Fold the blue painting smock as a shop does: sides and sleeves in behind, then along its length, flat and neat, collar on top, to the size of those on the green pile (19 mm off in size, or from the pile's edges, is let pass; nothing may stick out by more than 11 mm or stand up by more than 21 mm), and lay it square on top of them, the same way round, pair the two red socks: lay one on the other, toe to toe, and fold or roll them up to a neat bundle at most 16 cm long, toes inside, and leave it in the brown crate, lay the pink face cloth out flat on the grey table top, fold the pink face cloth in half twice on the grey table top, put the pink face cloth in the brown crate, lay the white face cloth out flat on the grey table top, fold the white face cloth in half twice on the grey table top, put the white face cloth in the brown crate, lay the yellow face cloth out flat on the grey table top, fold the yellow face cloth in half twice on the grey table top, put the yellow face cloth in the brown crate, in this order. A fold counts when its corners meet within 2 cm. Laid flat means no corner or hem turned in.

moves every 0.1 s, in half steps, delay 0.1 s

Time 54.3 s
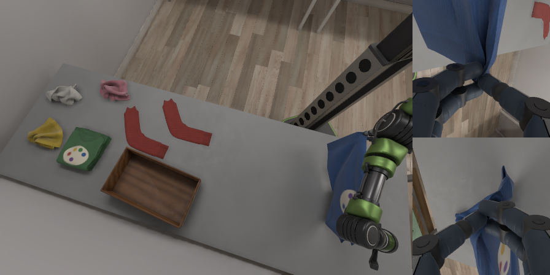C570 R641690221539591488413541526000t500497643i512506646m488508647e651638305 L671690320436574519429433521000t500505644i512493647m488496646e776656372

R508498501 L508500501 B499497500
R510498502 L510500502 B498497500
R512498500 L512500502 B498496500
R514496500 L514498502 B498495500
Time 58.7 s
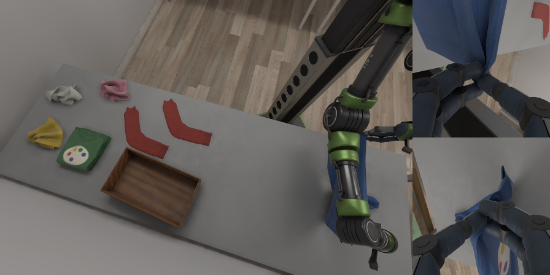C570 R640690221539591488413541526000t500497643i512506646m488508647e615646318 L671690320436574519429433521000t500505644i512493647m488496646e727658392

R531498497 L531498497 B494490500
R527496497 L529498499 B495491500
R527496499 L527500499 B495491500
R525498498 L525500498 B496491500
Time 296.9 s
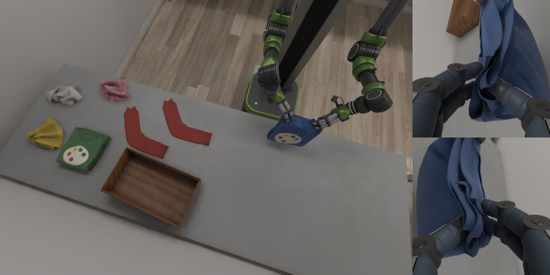C570 R597702347551539424485417447001t500489647i512507647m488509647e590686461 L628702338416540464516583554000t500509646i512493647m488494647e696687429

R502446502e499446494 L500446502e499448496
R500450502e499448496 L500448500e498448498
R500458502500500500500e500450500 L502456502e500450500
R500472502e500460500 L502472502e500460500
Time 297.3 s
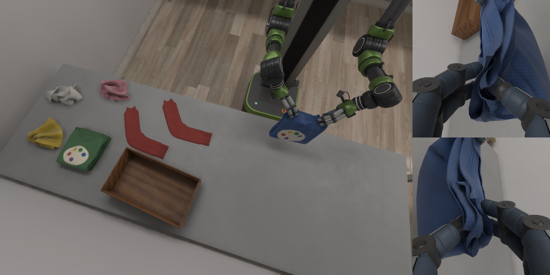C570 R597693347552540424484417446001t500489647i512507647m488509647e590677460 L628693338415540464516583554000t500509646i512493647m488494647e696678429

hold
hold
hold
hold
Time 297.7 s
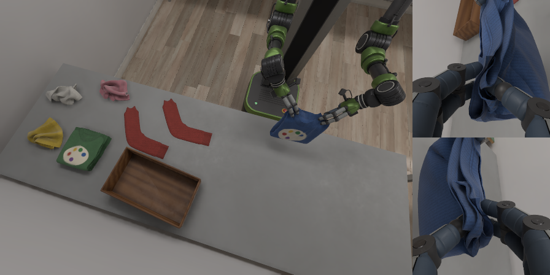C570 R597692347552540424484417446001t500489647i512507647m488509647e590674461 L628692338415540464516583554000t500509646i512493647m488494647e696675429

hold
hold
hold
hold
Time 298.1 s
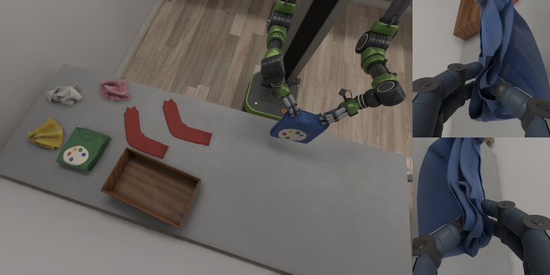C570 R597692347552540424484417446001t500489647i512507647m488509647e590674461 L628692338415540464516583554000t500509646i512493647m488494647e696675429

hold
hold
hold
hold
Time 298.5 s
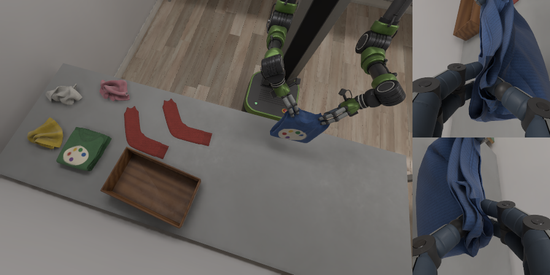C570 R597692347552540424484417446001t500489647i512507647m488509647e590674461 L628692338415540464516583554000t500509646i512493647m488494647e696675429

hold
hold
hold
hold
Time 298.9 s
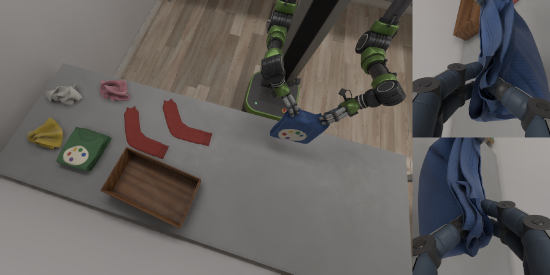C570 R597692347552540424484417446001t500489647i512507647m488509647e590674461 L628692338415540464516583554000t500509646i512493647m488494647e696675429

hold
B500497500
B501492500
B501487500
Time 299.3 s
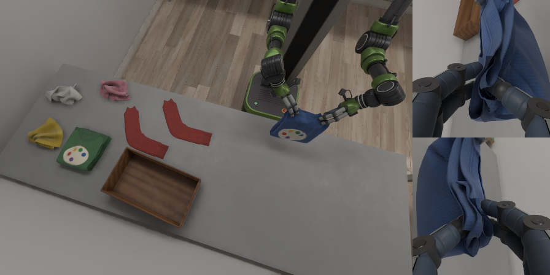C570 R597692347551540424484417446001t500489647i512507647m488509647e590674461 L627692338415539464516583554000t500509646i512493647m488494647e696675429

B501483500
B502480500
B502476500
B502471501
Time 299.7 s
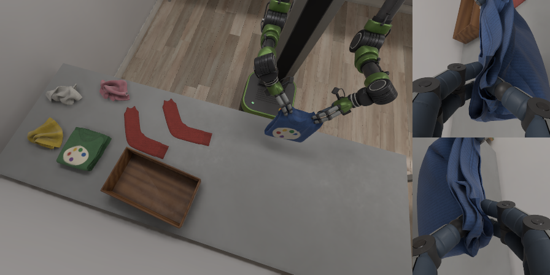C570 R587692349551540424484417446001t500489647i512507647m488509647e580674463 L618692340415540464516583554000t500509646i512493647m488494647e686675431

B503467501
B503464500
B503460500
B504457501
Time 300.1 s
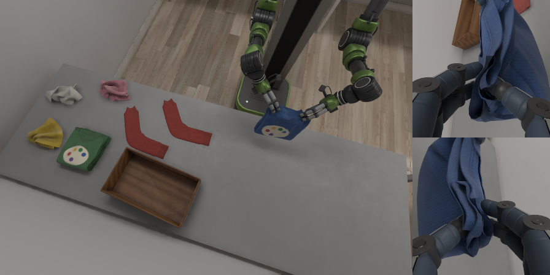C570 R572692352552540424484417446001t500489647i512507647m488509647e565674466 L603692343415540464516583554000t500509646i512493647m488494647e671675435

B504453501
B504450500
B504447500
B505444501
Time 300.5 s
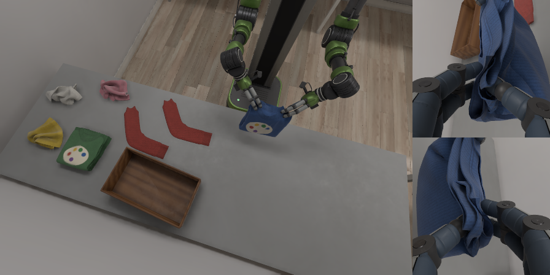C570 R554692356552540424485417446001t500489647i512507647m488509647e550674469 L585692347416540464516583554000t500509646i512493647m488494647e656675438

B505442501
B505439501
B505437500
B505435501
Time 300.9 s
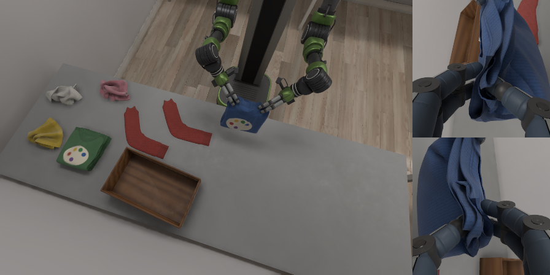C570 R529692361552540424485417446001t500489647i512507647m488509647e525674474 L560692353416540464515583554000t500509646i512493647m488494647e631675444

B506433501
B506431501
B506431500
B506430500
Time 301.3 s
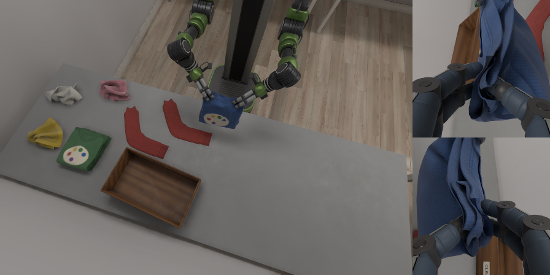C570 R500692367552540424485417446001t500489647i512507647m488509647e496674480 L531692359416540463515583554000t500509646i512493647m488494647e602675450

B506429501
B506428501
B506428501
B506427501
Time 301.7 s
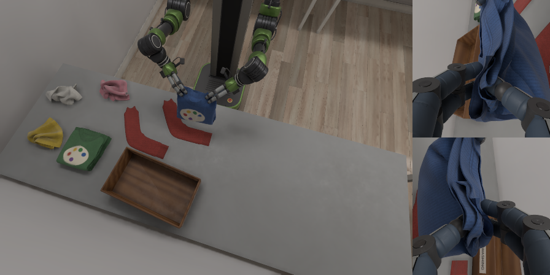C570 R469692374552540425485417446001t500489647i512507647m488509647e465674487 L500692365416540463515583554000t500509646i512493647m488494647e572675456

B506428501
B506429501
R502498502 B506429500
B506430500
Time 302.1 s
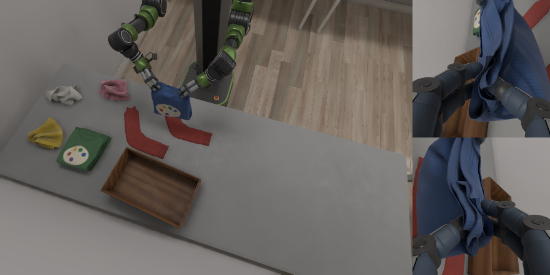C570 R438692380553540425485417446001t500489647i512507647m488509647e434674493 L469692372416540463515583554000t500509646i512493647m488494647e541675463

B505432501
B505433501
B505435501
B506437501
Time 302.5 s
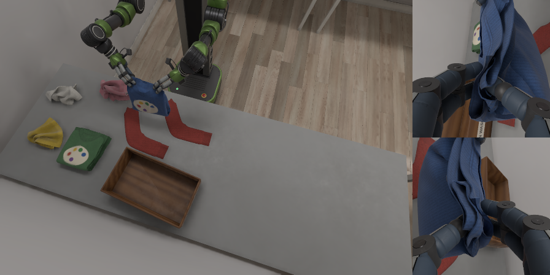C570 R409692386553540425485417446001t500489647i512507647m488509647e404675499 L440692378416540463515583554000t500509646i512493647m488494647e511675469

B505439501
B505441500
B505444500
B505447501
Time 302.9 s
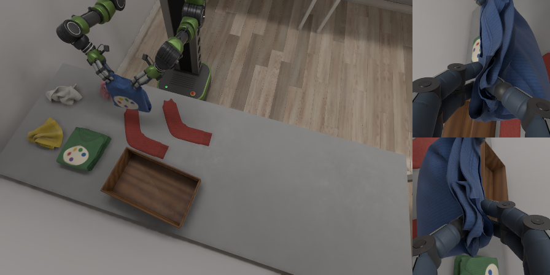C570 R383692391553540425485417446001t500489647i512507647m488509647e378674504 L414692383416540463515583554000t500509646i512493647m488494647e485675475

B504450501
B504453500
B503456500
B503460501
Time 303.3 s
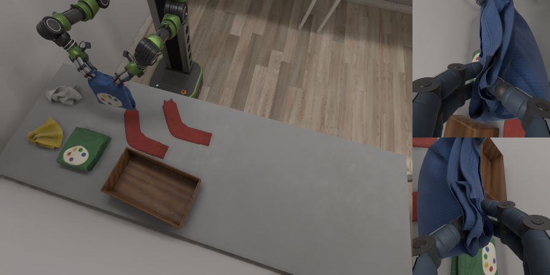C570 R360692396553540425485417446001t500489647i512507647m488509647e351674510 L391692388416540463515583554000t500509646i512493647m488494647e458675480

B503464501
B503467500
L504498501 B502471500
B502475500
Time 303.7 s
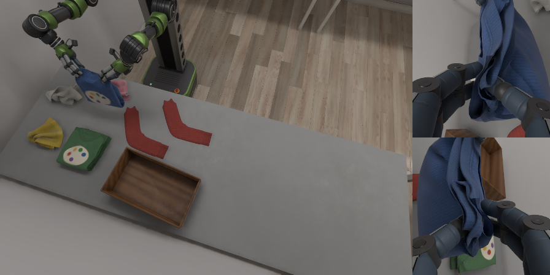C570 R347692398553540425485417446001t500489647i512507647m488509647e340675512 L378692390416540462515583554000t500509646i512493647m488494647e447675483

B502479500
B502483500
B501488501
B500492501
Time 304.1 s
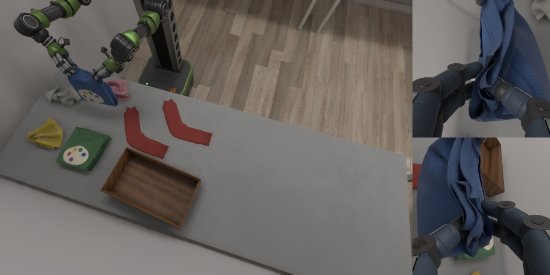C570 R338692400553540425485417446001t500489647i512507647m488509647e331674514 L369692392416540462515583554000t500509646i512493647m488494647e437675484

hold
B503499500
B511500499
B520500500
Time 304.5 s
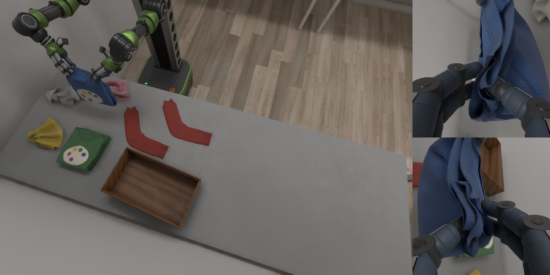C570 R337691399553539425485417446001t500489647i512507647m488509647e328674512 L368691391416539462515583554000t500509646i512493647m488494647e435675483

B529500500
B536500500
B542500500
B547500500
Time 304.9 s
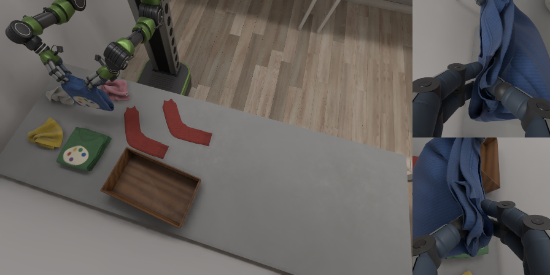C570 R333692384553540425485417446001t500489647i512507647m488509647e324674497 L364692376416540462515583554000t500509646i512493647m488494647e430675468

B550500500
B550500500
B549500500
B546500500
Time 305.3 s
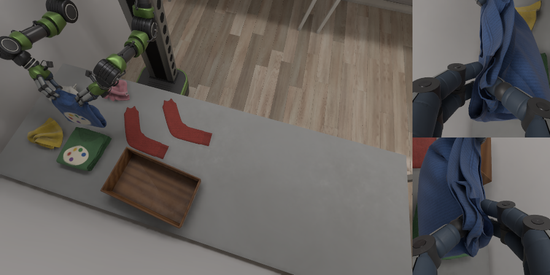C570 R328692365553540425485417446001t500489647i512507647m488509647e319674482 L358692357416540462515583554000t500509646i512493647m488494647e426675453

B541500500
B535500500
B529500500
B520500500
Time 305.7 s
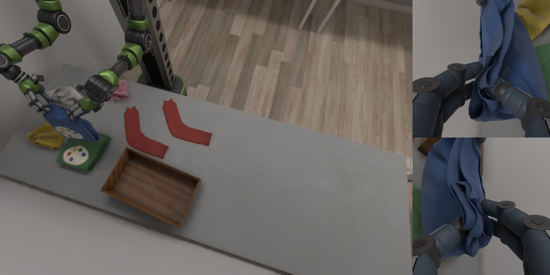C570 R323692349553540425485417446001t500489647i512507647m488509647e314675464 L354692340416540462515583554000t500509646i512493647m488494647e421675435

B510500500
hold
hold
hold
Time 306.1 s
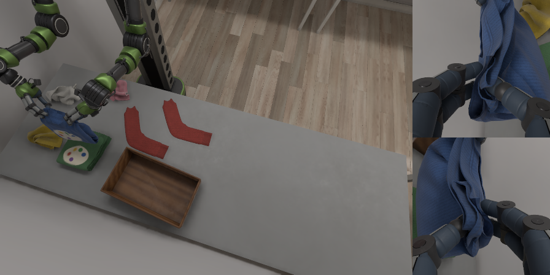C570 R322692345553540425485417446001t500489647i512507647m488509647e313675459 L353692337416540462515583554000t500509646i512493647m488494647e420675430

hold
hold
hold
hold
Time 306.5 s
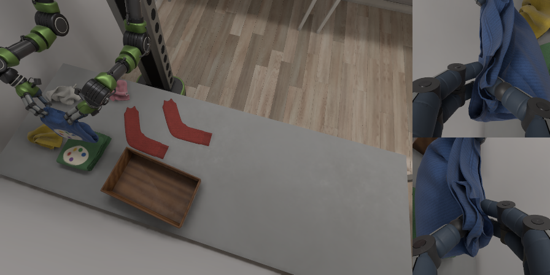C570 R322692345553540425485417446001t500489647i512507647m488509647e313674459 L353692337416540462515583554000t500509646i512493647m488494647e419675430

hold
hold
hold
hold
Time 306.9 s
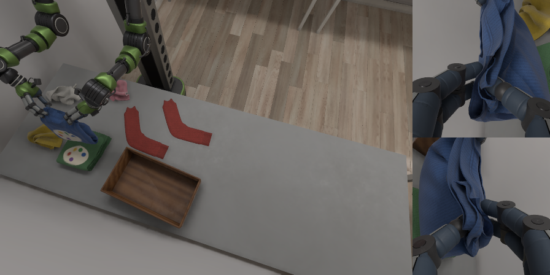C570 R322692345553540425485417446001t500489647i512507647m488509647e313675459 L353692337416540462515583554000t500509646i512493647m488494647e419675430

hold
hold
hold
hold
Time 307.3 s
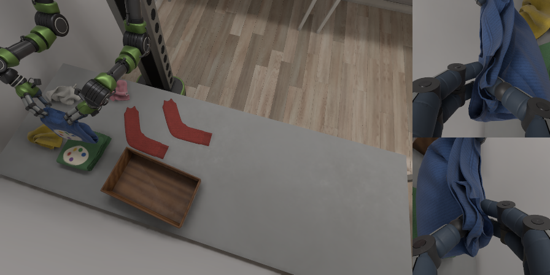C570 R322692345553540425485417446001t500489647i512507647m488509647e313674459 L353692337416540462515583554000t500509646i512493647m488494647e419675430

R501498504 L501498504
hold
B506500500
B517500499
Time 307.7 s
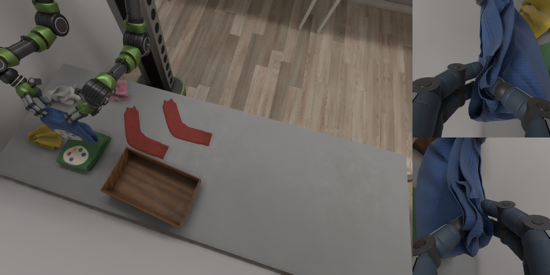C570 R322692345553540425485417446001t500489647i512507647m488509647e313675459 L353692337416540462515583554000t500509646i512493647m488494647e420675430

B529499499
B538499499
B542499499
B540499498
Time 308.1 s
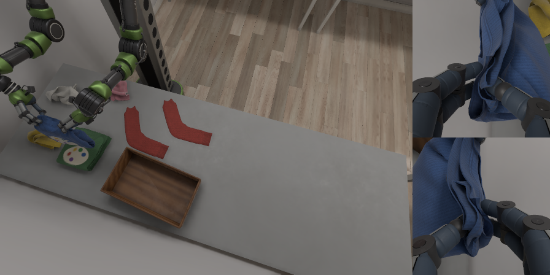C570 R318692333553540425485417446001t500489647i512507647m488509647e309674448 L348692324416540463515583554000t500509646i512493647m488494647e416675419

B533499499
B523499499
B510500500
hold
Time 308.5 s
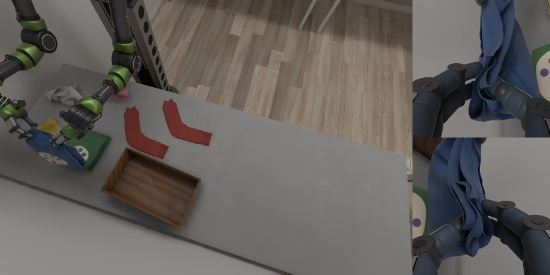C570 R313693320553540425485417446001t500489647i512507647m488509647e305675435 L343693311416540463515583554000t500509646i512493647m488494647e411675405

hold
hold
hold
hold
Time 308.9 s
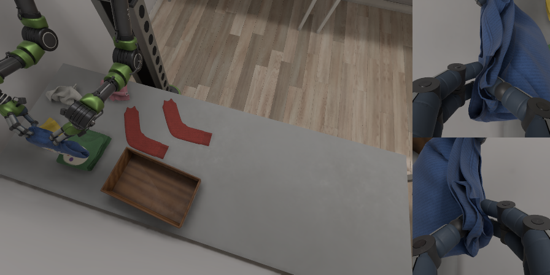C570 R314692322553539425485417446001t500489647i512507647m488509647e305675435 L344691313416539463515583554000t500509646i512493647m488494647e411675405

hold
hold
hold
hold
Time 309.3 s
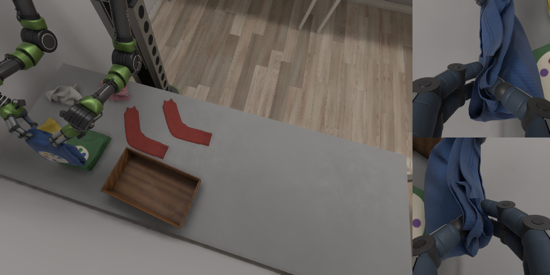C570 R313692320553540425485417446001t500489647i512507647m488509647e305675434 L344692312416540463515583554000t500509646i512493647m488494647e411675405

hold
hold
R497508493 L497508491
R492518486500502500500 L494518485
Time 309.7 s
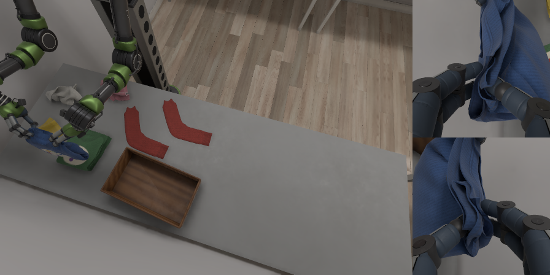C570 R313692321553540425485417446001t500489647i512507647m488509647e305675434 L344692312416540463515583554000t500509646i512493647m488494647e411675405

R491524482 L491524480500502500500
R489524480 L492524478
R489524480500502500500 L492524478
R489524482 L492524478
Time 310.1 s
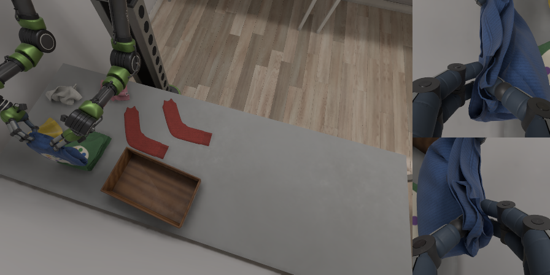C570 R311697317552540424485417446001t500489647i512507647m488509647e304673432 L342697308416540464516583554000t500509646i512493647m488494647e410674402

R494522487 L493522483
R495518491 L496520489
R497516493 L499516494
R499516494 L499514496498500500500
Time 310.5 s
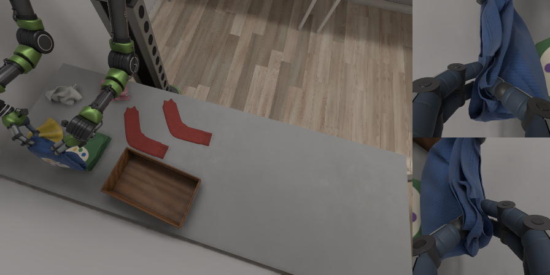C570 R310701314552540424484417446001t500489647i512507647m488509647e303672430 L341701305416540464516583554000t500509646i512493647m488494647e409672399

R499516496 L499514496
R499516496 L499516494
R499516496 L499516494
R499516496 L499516496
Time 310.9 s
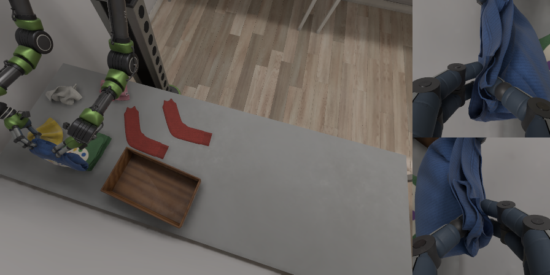C570 R310704313552540424484417446001t500489647i512507647m488509647e303672429 L341704303416539464516583554000t500509646i512493647m488494647e409672398

L500510498
R500504500
hold
hold
hold
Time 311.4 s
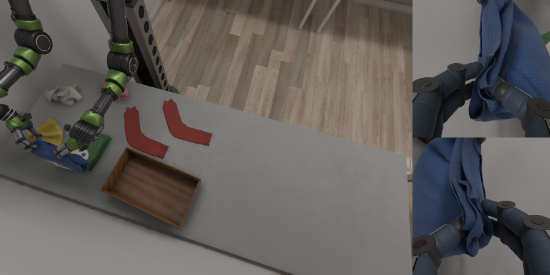C570 R310706312552540424484417446001t500489647i512507647m488509647e303671428 L341706303416540464516583554000t500509646i512493647m488494647e409671397

L500498502
R500496500
R500492500 L500494500
R498488498 L498488498
R499486496 L499484496
R499484494 L499484496
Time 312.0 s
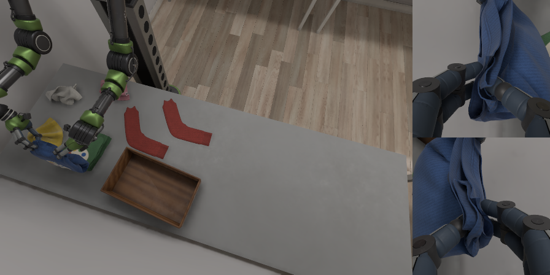C570 R309705312552540424484417446001t500489647i512507647m488509647e303671428 L340705302416540464516583554000t500509646i512493647m488494647e409671397

R499484496 L499484496
R499486496 L499486494
R499492496 L499492494
R499500496 L499500496
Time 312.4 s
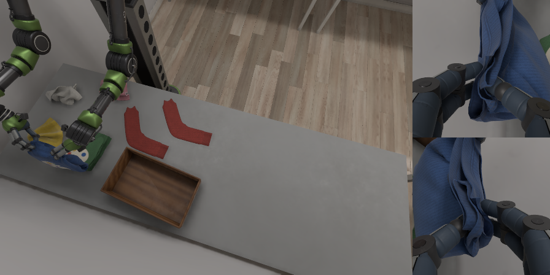C570 R309703310552540424484417446001t500489647i512507647m488509647e302670426 L340703301416540464516583554000t500509646i512493647m488494647e408670395

R499504496 L499504496
R499506496 L499506496
R498508498 L500508498
R502510502 L502510502
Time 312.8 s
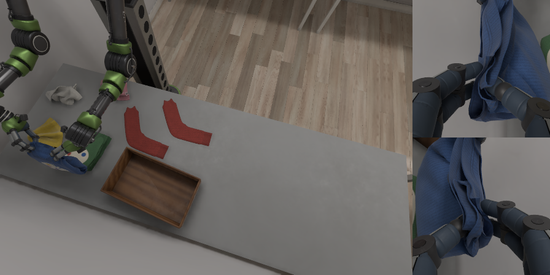C570 R309704309552540424484417446001t500489647i512507647m488509647e302669425 L340704300416540464516583554000t500509646i512493647m488494647e408669394

R503512507 L503512507
R502512511 L502512511
R504510515 L504508515
R506506521 L506506521
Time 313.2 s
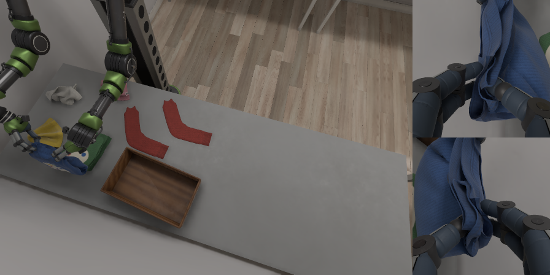C570 R309706309552540424484417446001t500489647i512507647m488509647e302670426 L340706300416540464516583554000t500509646i512493647m488494647e408669394

R508506526 L508506526
R508504526 L507506528
R508504526 L508504526
R508504526 L508504526
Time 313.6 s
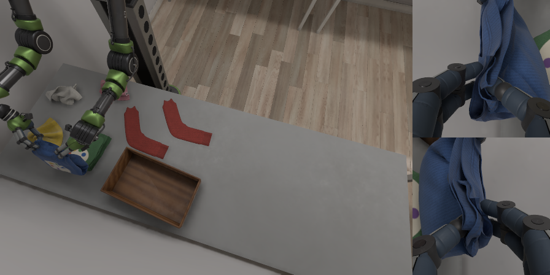C570 R310707313551540424484417446001t500489647i512507647m488509647e303672430 L341707304416540464516583554000t500509646i512493647m488494647e410672399

R508506526 L508504526
R508506526 L508506526
R509510530 L509510530
R511512532 L511512532
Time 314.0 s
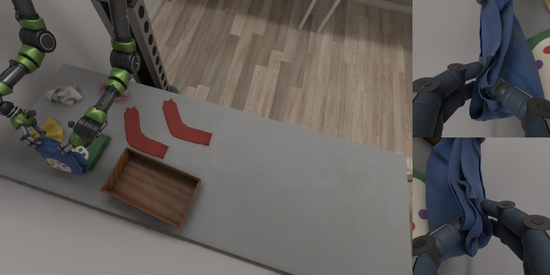C570 R311709317551540424484417446001t500489647i512507647m488509647e304674433 L342709308416540464516583554000t500509646i512493647m488494647e410674402

R512514535 L512514535
R510514534 L510514534
R510516536 L510516534
R510516534 L510516534
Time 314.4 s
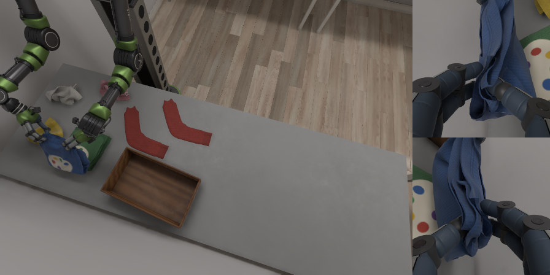C570 R313711323551540424484417446001t500489647i512507647m488509647e306677440 L344711314416540464516583554000t500509646i512493647m488494647e413677409

R510520534 L510518534
R511520532 L511522532
R509524532 L509524532
R509524530 L509524530
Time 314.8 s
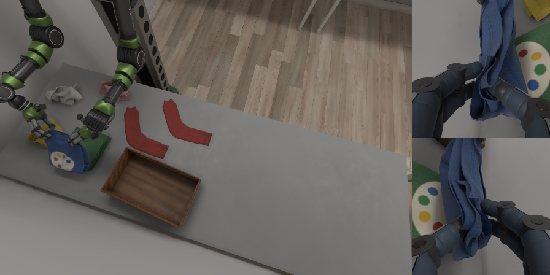C570 R314715329551540424484417446001t500489647i512507647m488509647e308679445 L345715319416540464516583553000t500509646i512493647m488494647e414679414

R509524530 L509522530
R509522530 L509524530
R509524528 L509524528
R508524524 L508524524
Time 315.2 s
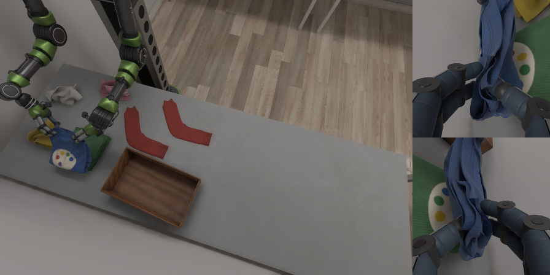C570 R316719334551540424484417446001t500489647i512507647m488509647e309680450 L347719324416540464516583554000t500509646i512493647m488494647e415680419

R507524519 L507524519
R505524519 L505524519
R505524519 L507524519
R506524521 L506524521
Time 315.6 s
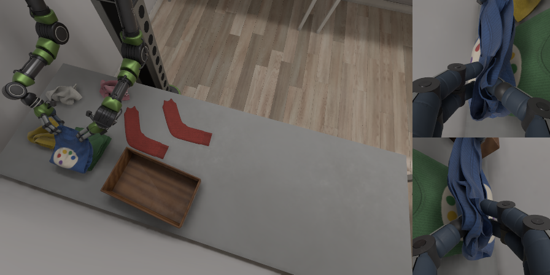C570 R317724337552540424484417446001t500489647i512507647m488509647e310681453 L348724328416539464516583554000t500509646i512493647m488494647e416681422

R507524519 L507524519
R507524519 L507524519
R505526519 L505526519
R503530517 L505530517
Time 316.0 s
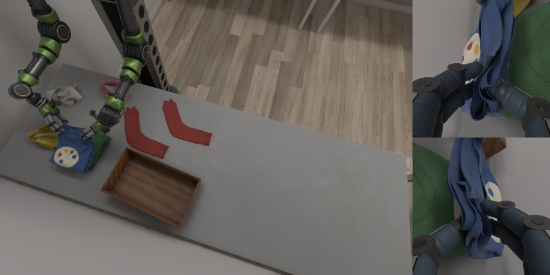C570 R318728340552540424484417446001t500489647i512507647m488509647e311682456 L349728331416539464516583554000t500509646i512494647m488494647e417682425

R504532515 L504532515
R506532515 L506532515
R506530515 L506530515
R506530515 L506530515
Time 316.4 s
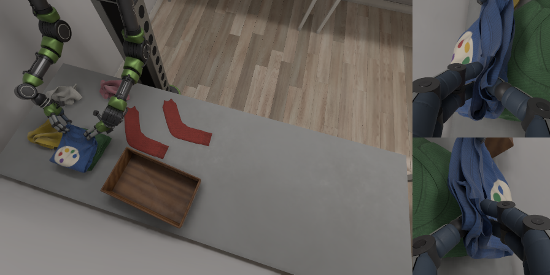C570 R319735343552540424484417446001t500489647i512507647m488509647e312682458 L350735334416539464516583554000t500509646i512494647m488494647e418682427

R502520511 L502520511
hold
R500502502 L502502502
hold
